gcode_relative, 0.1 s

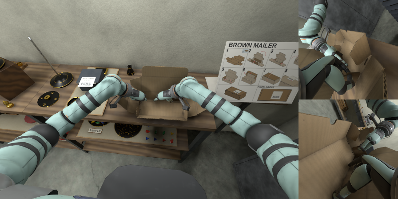R 511 -18 15, 34 0 -94, -2 100 0, 53, tips 14 -5 104, 13 84 105, 5 37 63. L 489 101 35, 39 1 -92, -2 100 0, 0, tips 15 -31 90, 16 -43 92, 5 -37 54. Base. Head 6 50. Camera 98 8 578, 59 7 -80, 10 -99 -1

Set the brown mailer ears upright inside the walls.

T1 G91 G1 X-7.3 Y-7.8 Z14.1 A2.7 B3.3 C-2.9 S41.5
T1 M100 (thumb) -1.3 0.1 -0.5
T2 G91 G1 X0.0 Y0.0 Z0.0 A0.0 B0.0 C0.0 S0.2
